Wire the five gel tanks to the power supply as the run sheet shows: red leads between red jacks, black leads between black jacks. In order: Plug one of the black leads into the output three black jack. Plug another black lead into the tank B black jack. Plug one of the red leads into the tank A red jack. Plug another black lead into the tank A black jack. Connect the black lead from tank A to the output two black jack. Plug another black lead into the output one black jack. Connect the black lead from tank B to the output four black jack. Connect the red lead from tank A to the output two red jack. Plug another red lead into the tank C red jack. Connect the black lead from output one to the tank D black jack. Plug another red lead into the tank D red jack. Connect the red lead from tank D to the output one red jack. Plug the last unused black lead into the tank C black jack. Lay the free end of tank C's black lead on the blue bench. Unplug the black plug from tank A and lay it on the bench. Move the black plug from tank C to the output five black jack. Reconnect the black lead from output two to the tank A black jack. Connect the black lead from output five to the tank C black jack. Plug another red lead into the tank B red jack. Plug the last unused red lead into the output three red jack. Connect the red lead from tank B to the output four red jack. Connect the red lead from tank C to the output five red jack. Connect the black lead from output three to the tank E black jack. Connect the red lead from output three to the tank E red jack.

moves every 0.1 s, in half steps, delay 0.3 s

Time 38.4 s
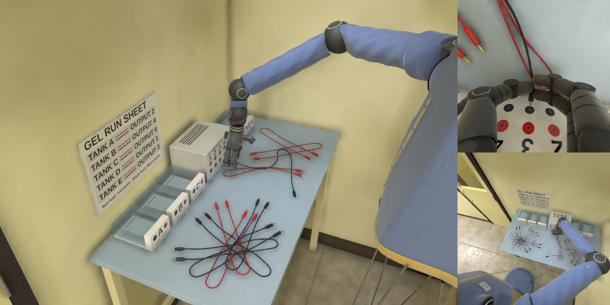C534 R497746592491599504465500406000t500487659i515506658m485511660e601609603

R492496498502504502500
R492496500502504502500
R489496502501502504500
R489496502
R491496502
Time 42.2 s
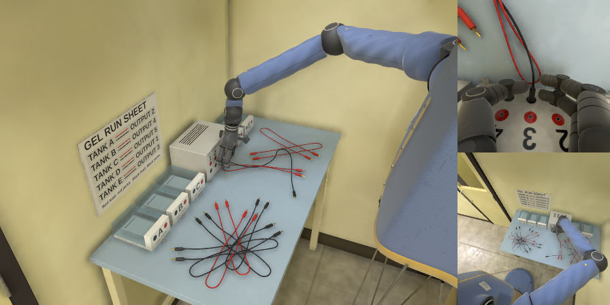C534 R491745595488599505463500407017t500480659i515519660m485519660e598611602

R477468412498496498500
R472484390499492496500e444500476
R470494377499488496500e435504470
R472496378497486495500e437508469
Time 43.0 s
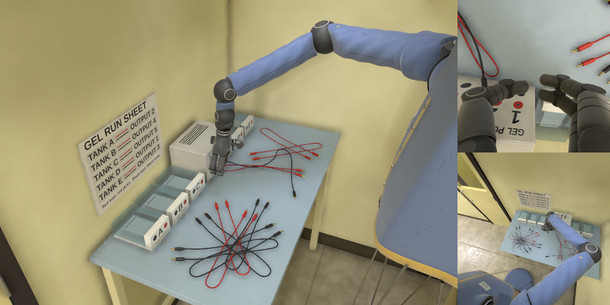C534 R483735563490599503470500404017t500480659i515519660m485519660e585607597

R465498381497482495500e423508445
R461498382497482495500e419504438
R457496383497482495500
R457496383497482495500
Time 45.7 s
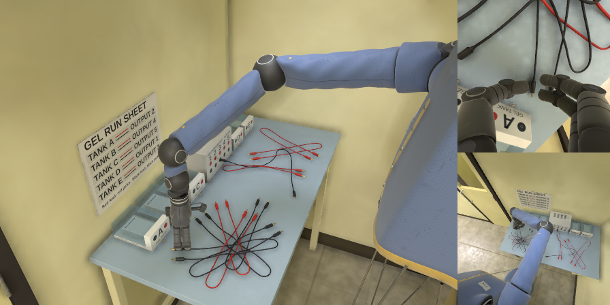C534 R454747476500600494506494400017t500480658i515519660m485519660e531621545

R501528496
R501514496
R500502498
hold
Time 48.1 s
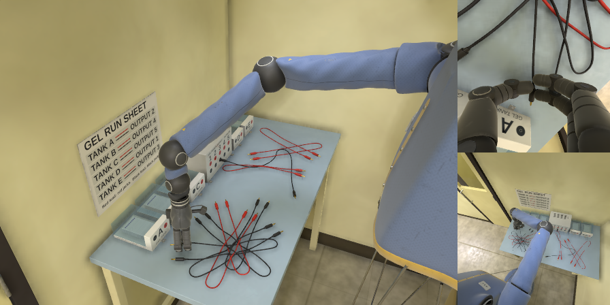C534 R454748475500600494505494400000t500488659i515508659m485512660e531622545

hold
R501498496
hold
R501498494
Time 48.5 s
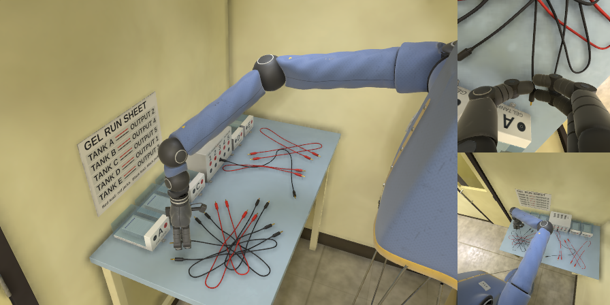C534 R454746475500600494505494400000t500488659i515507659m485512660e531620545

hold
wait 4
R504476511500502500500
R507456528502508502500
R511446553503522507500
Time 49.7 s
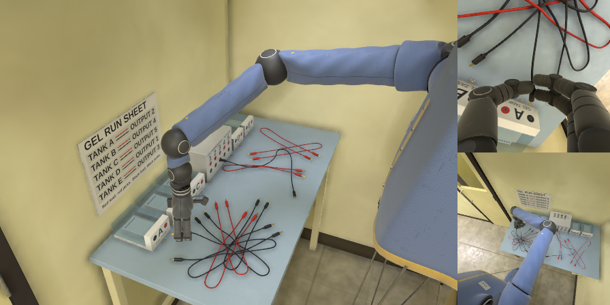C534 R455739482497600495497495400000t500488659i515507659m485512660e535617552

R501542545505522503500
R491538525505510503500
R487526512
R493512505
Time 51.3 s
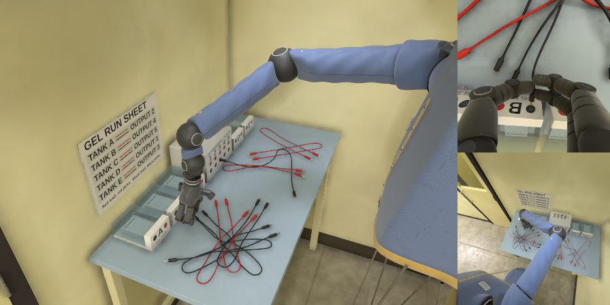C534 R456746505488599505462500407000t500489659i515507659m485512661e546621564

R489496502
R491498502
R491498502
R489496504
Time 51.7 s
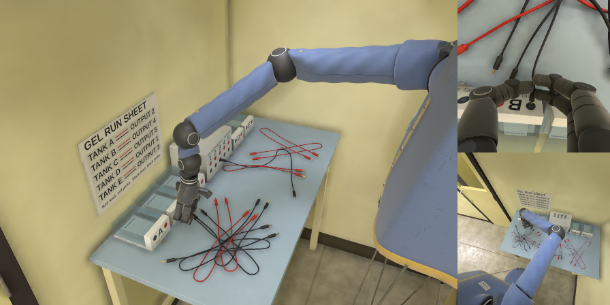C534 R454746506490599505463501407000t500489659i515507659m485512661e544620562

R487496503
R487498503
R487496503
R487496505
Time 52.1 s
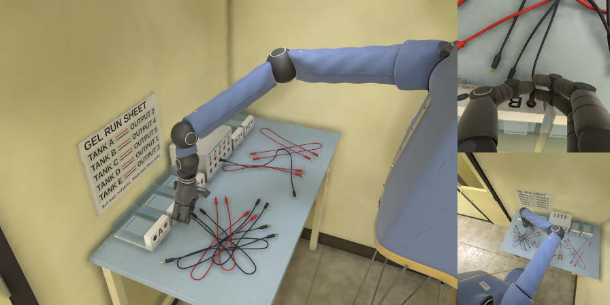C534 R452746507490599505463501407000t500489659i515507659m485512661e544620561

R482496507
R482496507
R487496503
R500498498500500500500
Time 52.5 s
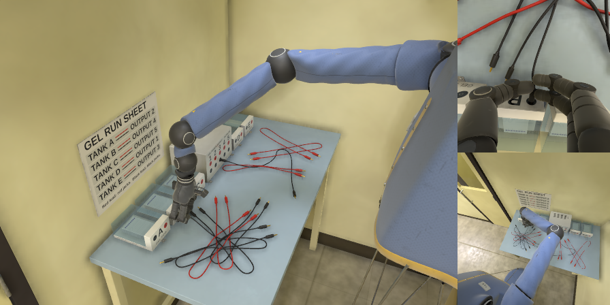C534 R451746507490599505463501407000t500489659i515507659m485512661e543621560

hold
hold
hold
hold
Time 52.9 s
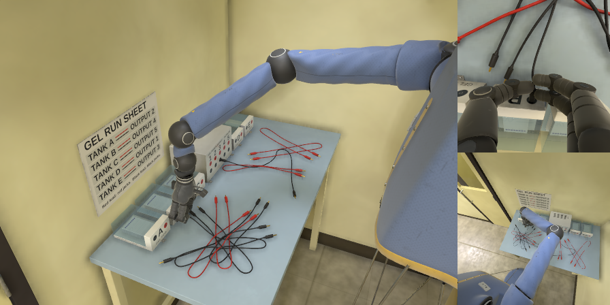C534 R450746508490599505463501407000t500489659i515507659m485512661e543621560

R503496496
hold
hold
hold
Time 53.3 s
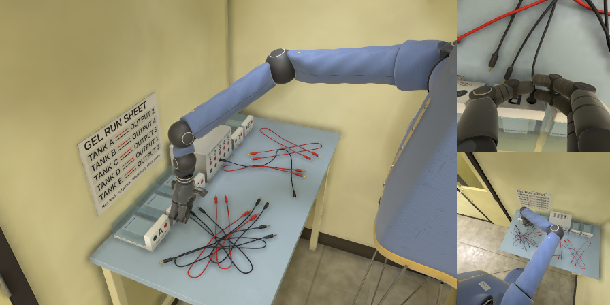C534 R450746508490599505463501407000t500489659i515507659m485512660e543621560

hold
Rt500505497i500499499m500495498
Rt500499498i500504500m500500498
Rt500493500i500510501m500505499
R500498498t500491501i500511501m500507500
Rt500493501
hold
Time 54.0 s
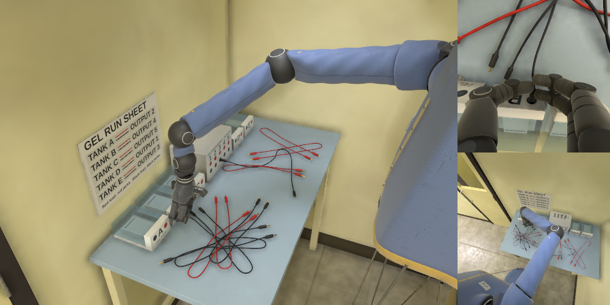C534 R451746507490599505463501407000t500488659i515508659m485512660e543621561

hold
hold
R502486498
R506466499
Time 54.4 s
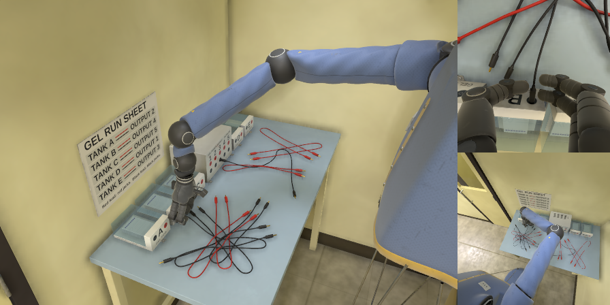C534 R451746508490599505463501407016t500480659i515518660m485518660e543621560

R520454510500512500500
R546454526498532498500e524480533
R567466532497552495500e527468538
R578482526495564493500e529476537
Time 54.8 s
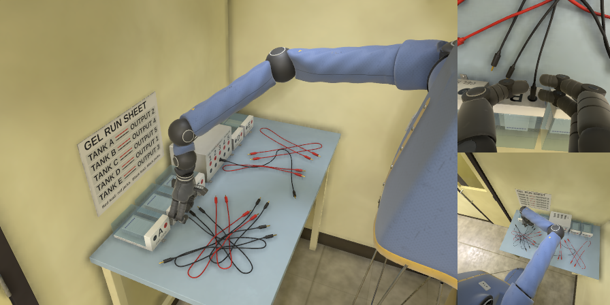C534 R451743508490599505463501407017t500480659i515519660m485519660e543619562

R579494524493570493500e533480537
R573498533493572493500e541488541
R553500550493570494500
R530506572493568496500
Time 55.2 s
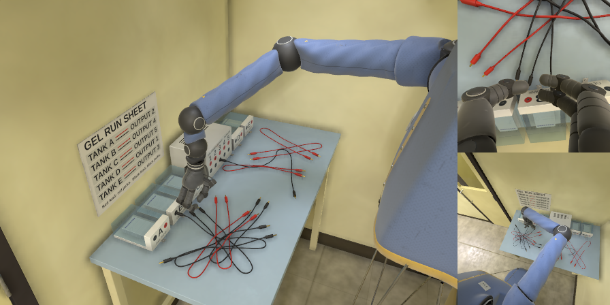C534 R464736514494600505433500426017t500480659i515519660m485519660e550613571

R516518573495556497500
R518536553496538497500
R517546526498520498500
R512538511500506500500
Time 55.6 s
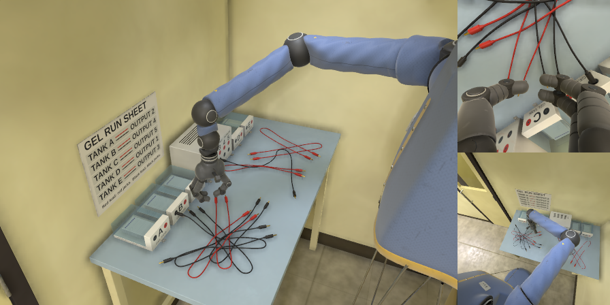C534 R476736526499600502404499471017t500480659i515519660m485519660e562613581

R506524501e502512498
R502508498
hold
hold
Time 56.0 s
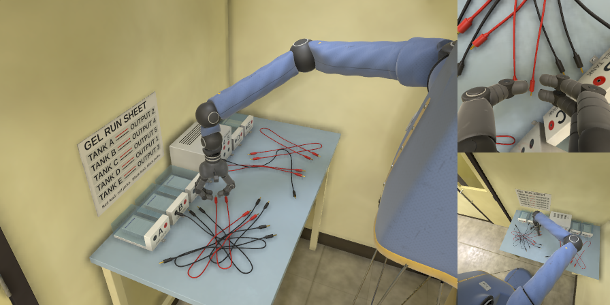C534 R479745534501600499401501490017t500480659i515519660m485519660e567620583

hold
hold
R500498498
hold
R500496500
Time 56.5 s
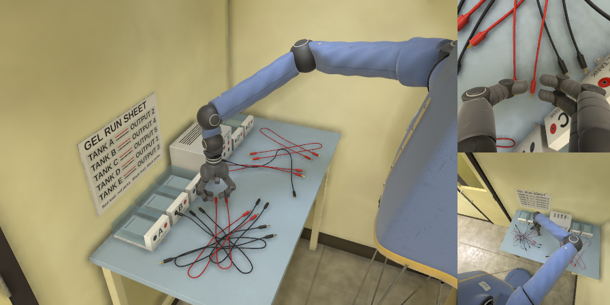C534 R480747534500600500401500489017t500480659i515519660m485519660e567620583

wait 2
R501498496
hold
R501500496
R501516496502502500500
R501534496
R503536495
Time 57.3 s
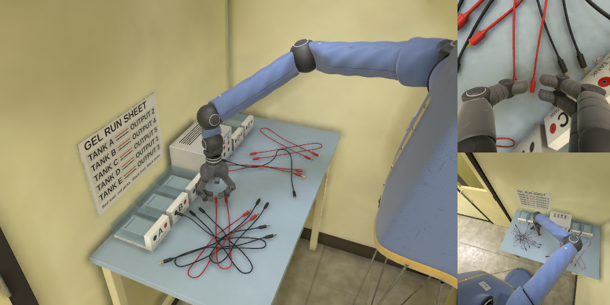C534 R479747534500600500401500489017t500480659i515519660m485519660e567620583

R503528496
R500514498
hold
hold
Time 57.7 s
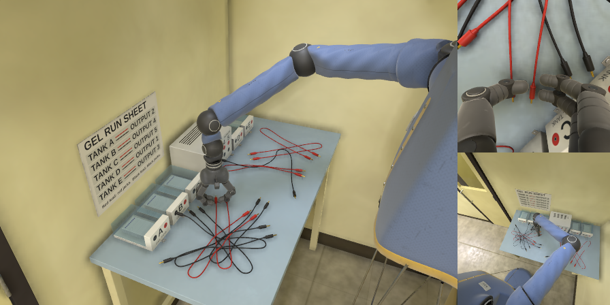C534 R479753534500600500401500490017t500480659i515519660m485519660e566624582

hold
hold
hold
hold
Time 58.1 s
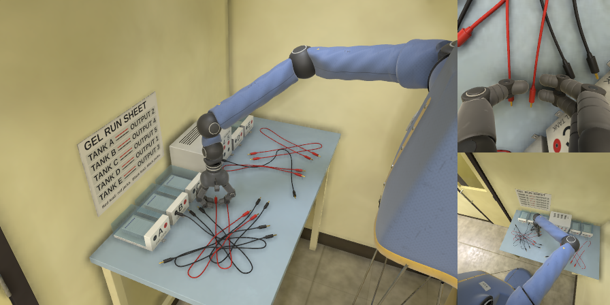C534 R479755534500600501400500490017t500480659i515519660m485519660e566625581

Rt500505500i500497500m500496500
Rt500507500i500495500m500495500
Ri500495500m500495500
Rt500504500i500495500m500495500
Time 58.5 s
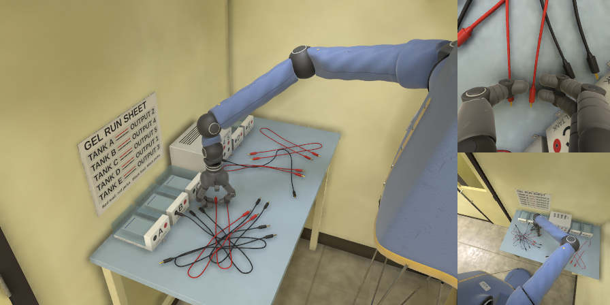C534 R479755534500600501400500490017t500480659i515519660m485519660e566625581

Rt500503500i500495500m500495500
Rt500503500i500495500m500495500
Rt500499500i500495500m500500499
Rt500500499i500500499m500498499
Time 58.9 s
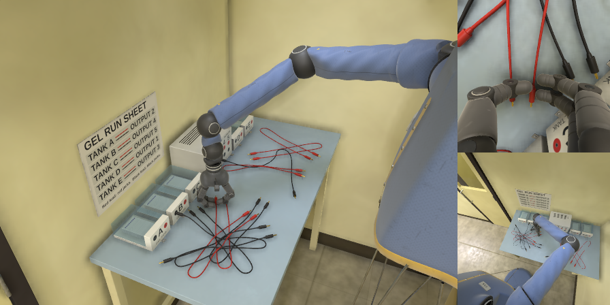C534 R479755534500600501400501490005t500486659i515514660m485513660e566625581

Rt500504497i500498498m500496498
Rt500506497i500497498m500494498
R503498496
R502486498
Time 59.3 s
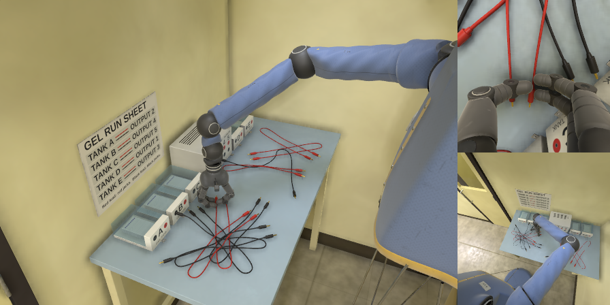C534 R479755534500600501400500490001t500487659i515509660m485512660e566625581

R502470498
R503458496t500504498i500499500m500495498e502476509
R500456498t500503498i500501500m500496498
R500470498m500496499
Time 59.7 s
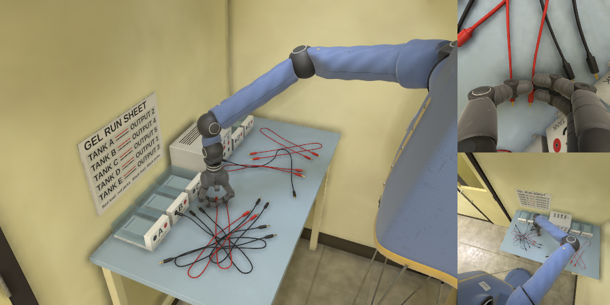C534 R479754534500600501400500490000t500487659i515508659m485511660e566625581

R500488498500502500500
Ri500499500
hold
R501496496
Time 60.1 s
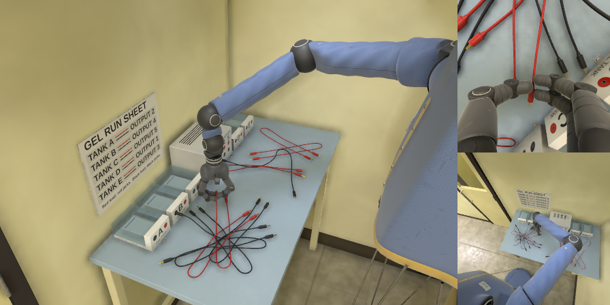C534 R480747534500600500400500490000t500487659i515509659m485511660e567620583

R496476489
R490454480500498500500
R485434462500486500500
R481424443502472498500e463456480
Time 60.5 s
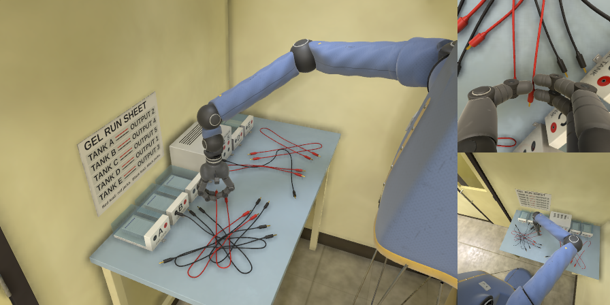C534 R480746534500600500400500491000t500487659i515508660m485511661e567620583

R478434420502454498500e444456464
R474454397502438500500t500504498i500499499m500496498e434460452
R465474393504432501500t500505498i500498499e420444434
R451482398502428500500t500505497m500495498e416448423
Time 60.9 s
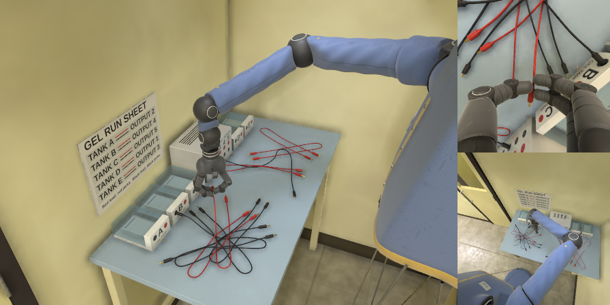C534 R476733526499600501402500480000t500487659i515508660m485511661e562613581

R435490407502428500500t500506496m500494497e423472419
R427502416502430502500i500497498e429490418
R436528434502440502500e442508425
R453556450500452502500i500498499e461540441
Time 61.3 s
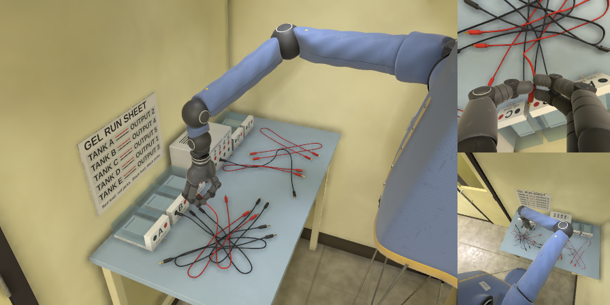C534 R468727504498600502425500434000t500488659i515508659m485511661e546601568

R470568467500472502500e476558456
R481566484500490502500
R485548495
R485532503502500502500
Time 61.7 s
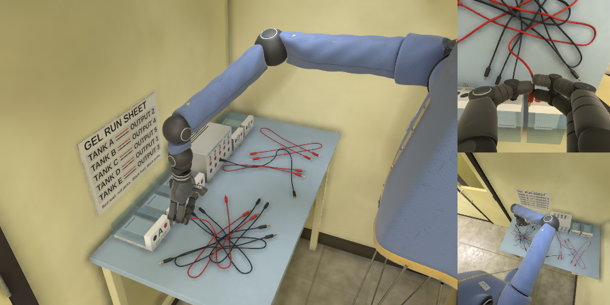C534 R454733489497600502462501407000t500488659i515507659m485511661e533603551

R491514502502500502500t500505497
R498504498t500504498i500501500m500496498
Rt500503498
R502498498
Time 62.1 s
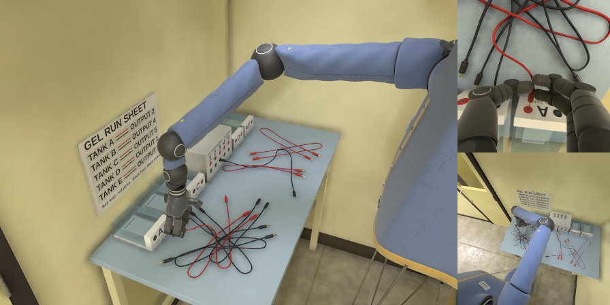C534 R449745488497600502467501406000t500488659i515507659m485511661e530611545

hold
hold
hold
hold
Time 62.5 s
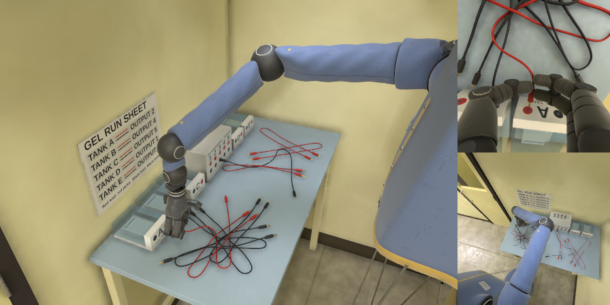C534 R449745488496600502467501406000t500488659i515508659m485511661e530612545

hold
R500498498500500502500
R496496501
R493496505500498502500
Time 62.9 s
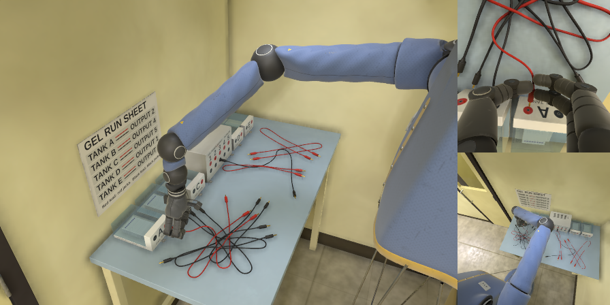C534 R449745488496600502467501406000t500488659i515508659m485511661e530612546

R491496504
R493498503
R492496500
R492498500
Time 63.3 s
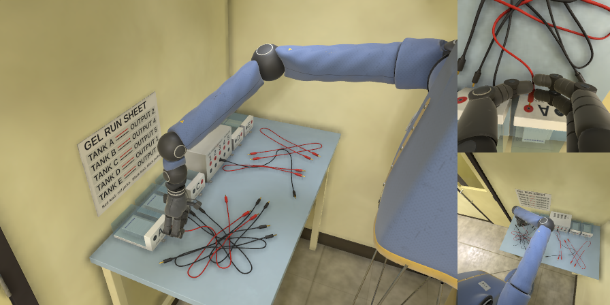C534 R448745489495600502468500405000t500488659i515508659m485511661e530612546

R494498501
R493498503i500499500
R489496504t500504498m500495498
R489496504t500505497i500498499
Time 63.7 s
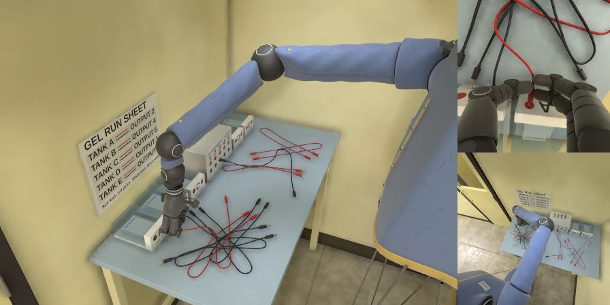C534 R446745490495600501468500405000t500488659i515508659m485511661e530612545

R489498502
R489498504t500506497i500498499m500494497
R487496505t500506496i500497499
R484496507
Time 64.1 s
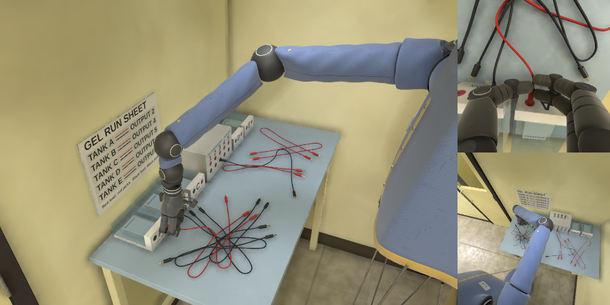C534 R444745490495600501468500405000t500488659i515508659m485511661e530612545

R484498507m500493497
R487498505
R489496504
R493496503
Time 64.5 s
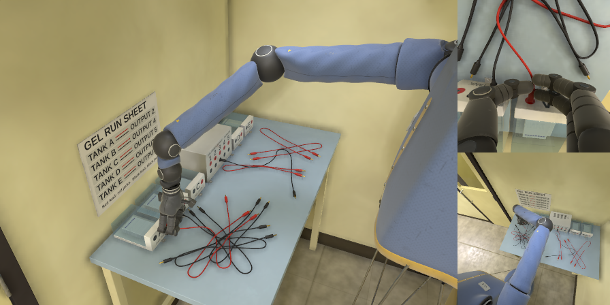C534 R443745491495600501468500405000t500488659i515506659m485511661e529612544

R498496502
R500496500
hold
R500496498
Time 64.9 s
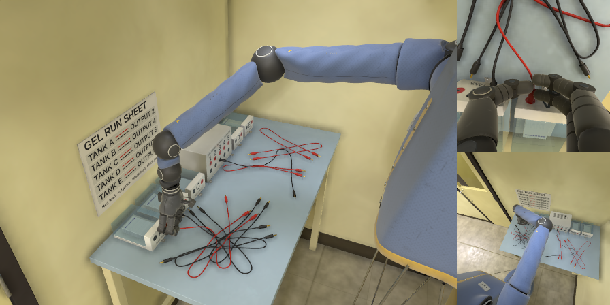C534 R443745491495600501468500405000t500488659i515506659m485511661e529613544

hold
R500496500
Ri500499499m500494497
Rt500501498i500504500m500499498
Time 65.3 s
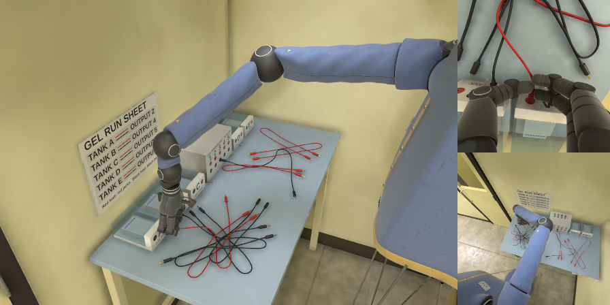C534 R443745491495600501468500405000t500488659i515506659m485511661e529612544

Rt500495499i500510501m500505499
Rt500492499i500512501m500508499
Rt500492500
Rt500494500
Rt500498500
hold
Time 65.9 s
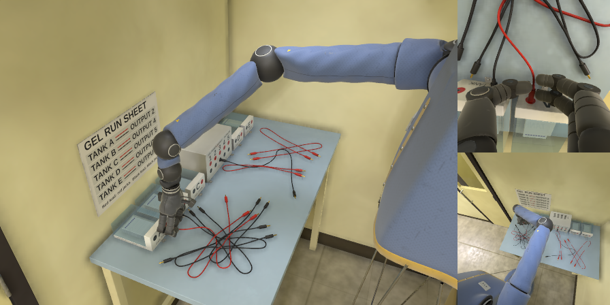C534 R443745491495600501468500405008t500484658i515514660m485515660e529612544

R503488496
R509468498502498500500t500501500
R516456501502484500500
R529460508500454500500
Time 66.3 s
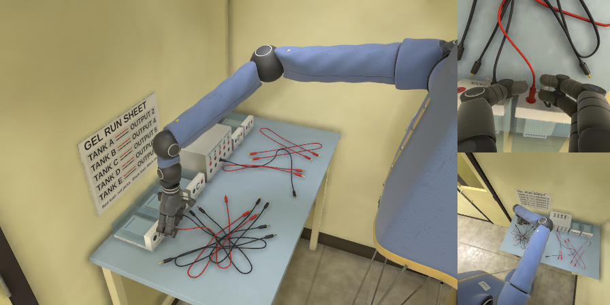C534 R443745491495600501468500405018t500479658i515519660m485519660e529612544

R536470512498432498500e514452529
R538482512498426498500
R538490504500424498500
R536496501500426498500
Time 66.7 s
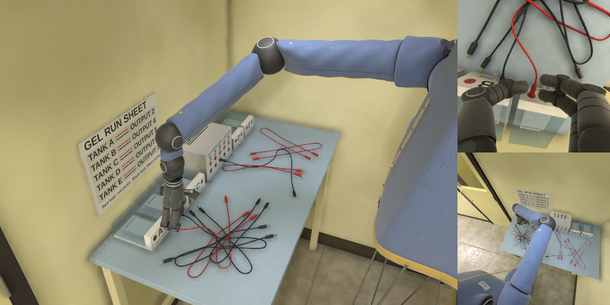C534 R446738492494600501484500401017t500480658i515519660m485519660e532606549

R535496499500426498500e499466504
R533496499500424498500
R533498499500426498500
R532498503500426498500
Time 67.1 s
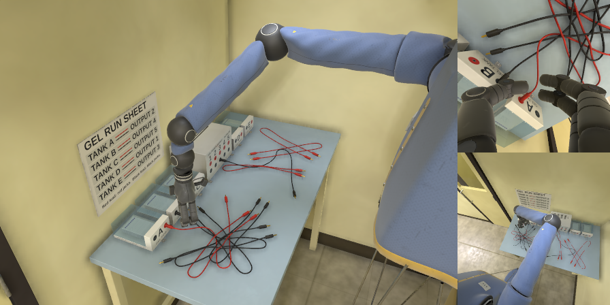C534 R455736494495600498541500409017t500480658i515519660m485519660e534597554

R529498506500426498500e497464495
R524498513502426500500
R516500520502424500500
R507504524502424498500
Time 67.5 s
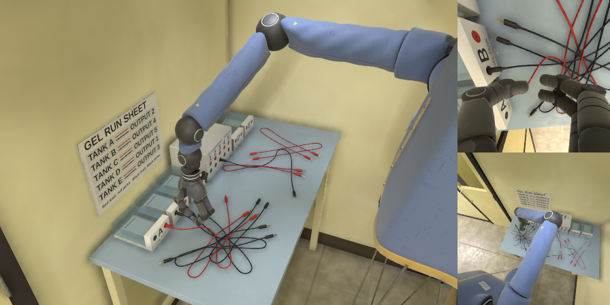C534 R462736495498600497585500447017t500480658i515519660m485519660e534588555

R503510525502426500500e505520507
R506518522502426500500e514544523
R513528517500426500500e514550523
R513534509502424500500e504542511
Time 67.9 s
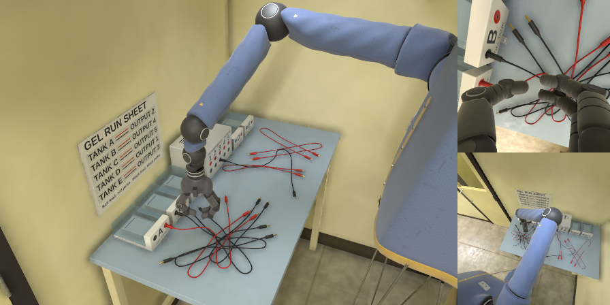C534 R465737499500600498600500502017t500480658i515519660m485519660e533580552

R513544505502430502500e503550507
R512548500502446502500e500544500
R510548502502466500500e499542496
R504538499500484500500e505548503
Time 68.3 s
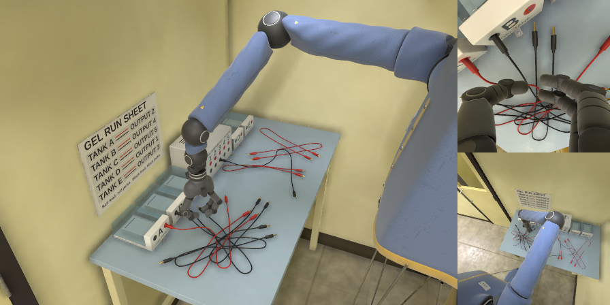C534 R467743504501600499582500557017t500480658i515519660m485519660e536589557

R502526498e509548508
R502512500t500500501e507528506
R502502498
hold
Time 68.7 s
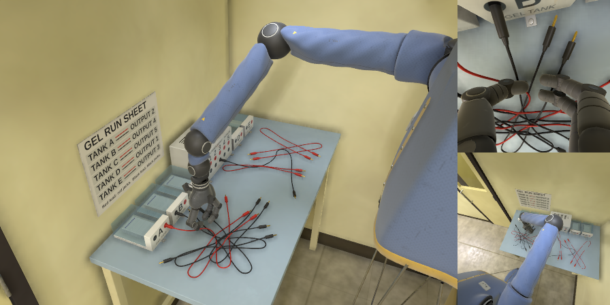C534 R469753504501600499562500578017t500480658i515519660m485519660e536598557

hold
Rt500505500i500495500m500495500
hold
Rt500505500i500495500
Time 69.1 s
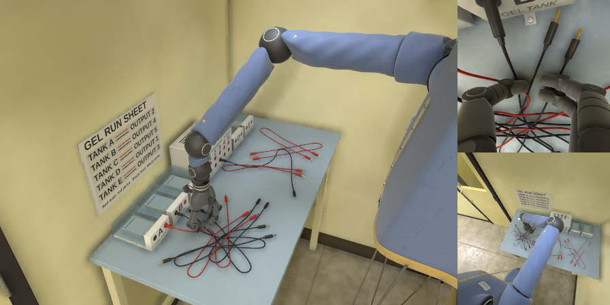C534 R469755505500600499562501578017t500479659i515519660m485519660e537601558

Rt500504500i500495500m500495500
Rt500504500i500495500m500495500
Rt500504499i500495500m500495500
Rt500505499i500495500m500495500
